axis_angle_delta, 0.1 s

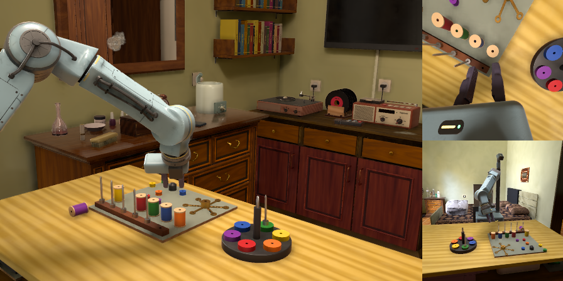R 659 -9 139, 37 30 -88, 66 -75 2, 28. Base. Camera -86 -806 527, 71 66 -25, 68 -73 1

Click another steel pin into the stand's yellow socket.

position: -2.7 3.9 -0.8; rotation: 0.61 -0.34 0.71 0.8
